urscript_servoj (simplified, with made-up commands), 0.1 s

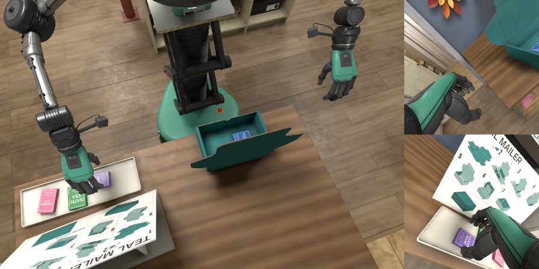R joints -10 64 7 104 53 -54 19, 458 -451 884, -1 1 -100, 100 -10 -1, 59, tips 15 10 124, 21 84 126, 4 84 126, -12 85 122, -28 87 109. L joints -17 122 -15 126 21 -16 95, 424 330 931, 7 -2 -100, -98 17 -8, 46, tips 15 -16 124, 21 -77 126, 4 -78 125, -12 -78 121, -27 -80 109. Torso joints 304. Base. Camera 700 -198 1598, -35 12 -93, 32 95 1
right: servoj([-0.1740, 1.1202, 0.1299, 1.8200, 0.9303, -0.9489, 0.3262])
right: rq_move(97)
right: set_thumb([0.015, 0.010, 0.124])
right: set_index([0.021, 0.084, 0.126])
right: set_middle([0.004, 0.084, 0.126])
right: set_ring([-0.012, 0.085, 0.122])
right: set_little([-0.028, 0.087, 0.109])
left: servoj([-0.2892, 2.1303, -0.2651, 2.2037, 0.3614, -0.2843, 1.6578])
left: rq_move(132)
left: set_thumb([0.015, -0.016, 0.124])
left: set_index([0.021, -0.077, 0.126])
left: set_middle([0.004, -0.078, 0.125])
left: set_ring([-0.012, -0.078, 0.121])
left: set_little([-0.027, -0.080, 0.109])
set_torso([0.304])
set_base([0.000, 0.000, 0.0000])

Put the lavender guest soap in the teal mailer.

right: servoj([-0.1628, 1.1032, 0.1029, 1.7377, 0.9287, -0.8935, 0.2737])
left: servoj([-0.2886, 2.1305, -0.2659, 2.2039, 0.3611, -0.2845, 1.6576])
